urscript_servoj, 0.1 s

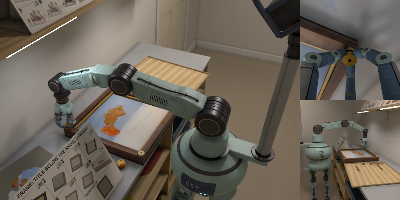R joints 87 71 42 6 66 8, 19 -699 73, -2 0 -100, -12 -99 0, 19, tips 0 -17 145, 15 7 145, -15 11 145. Torso joints 299. Base. Camera 953 181 1110, -74 -34 -59, -43 90 1
servoj([1.5103, 1.2453, 0.7329, 0.1008, 1.1567, 0.1404])
rq_move(222)
set_thumb([0.000, -0.017, 0.145])
set_index([0.015, 0.007, 0.145])
set_middle([-0.015, 0.011, 0.145])
set_torso([0.299])
set_base([0.000, 0.000, 0.0000])

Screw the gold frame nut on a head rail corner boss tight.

servoj([1.5149, 1.2477, 0.7256, 0.1007, 1.1672, 0.4505])
rq_move(248)
set_thumb([0.000, 0.002, 0.134])
set_index([-0.014, -0.002, 0.127])
set_middle([0.009, -0.010, 0.126])
set_base([0.000, 0.000, -0.0001])
